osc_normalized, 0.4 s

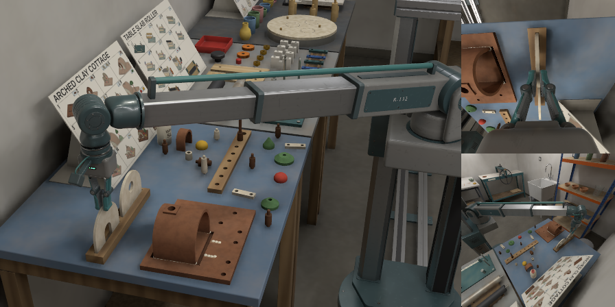R 649 -742 120, 0 0 -100, 1 -100 0, 6. Base. Camera 1691 -149 942, -83 -23 -51, -27 96 0

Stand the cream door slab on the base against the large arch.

[0.002, 0.008, 0.174, 0.000, 0.000, 0.000, 1.00, 0.000, 0.000, 0.000]
